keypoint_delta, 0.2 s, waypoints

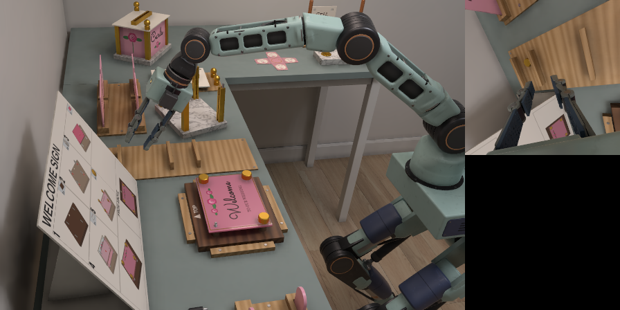R -191 666 1024, -48 87 -5, 87 49 11, 38. Base. Camera 761, 3 57 82, 100 -6 0

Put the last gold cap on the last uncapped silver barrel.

R480524518502492459449476544 B500500500
